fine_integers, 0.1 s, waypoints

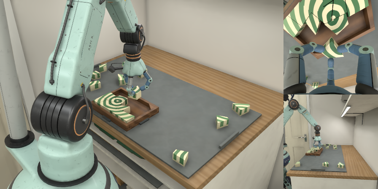R 413 198 969, 2 -1 -100, 89 45 1, 37, tips 0 -26 133, 23 14 132, -23 14 133. Base. Camera -275 -591 1592, 58 63 -52, 73 -69 -3
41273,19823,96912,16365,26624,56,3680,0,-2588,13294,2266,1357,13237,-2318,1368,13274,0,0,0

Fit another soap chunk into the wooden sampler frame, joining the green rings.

37453,19858,96112,12844,28618,-39,2200,0,-1696,12802,1287,745,12641,-1351,771,12765,-2,-50,0
